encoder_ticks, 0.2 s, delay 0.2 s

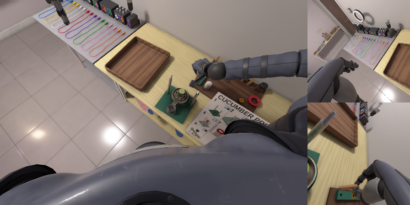R joints 79 67 -121 114 11 -50 69, 484 -349 161, 12 -33 -94, 97 26 3, 0, tips 15 38 124, 16 55 125, 7 45 63, -10 42 56, -22 42 51. L joints 97 39 -71 106 64 -103 73, 561 170 525, 1 0 -100, -97 -26 0, 96, tips 15 12 123, 21 -106 124, 4 -106 125, -13 -107 122, -28 -104 102. Torso joints 866. Base. Head -12 66. Camera 109 -12 754, 40 -8 -91, -21 -98 0
2942,2813,676,3350,2172,1483,2838,0,15,38,124,16,55,125,7,45,63,-10,42,56,-22,42,51,3152,2497,1239,3250,2775,876,2877,96,15,12,123,21,-106,124,4,-106,125,-13,-107,122,-28,-104,102,866,0,0,2048,1911,2800

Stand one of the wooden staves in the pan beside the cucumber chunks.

2924,2836,637,3504,2053,1484,2786,0,16,47,120,18,44,121,6,45,63,-11,42,56,-21,41,52,3153,2496,1239,3249,2776,875,2877,96,15,12,123,21,-106,124,4,-106,125,-13,-107,122,-28,-104,102,865,0,0,2048,1911,2799
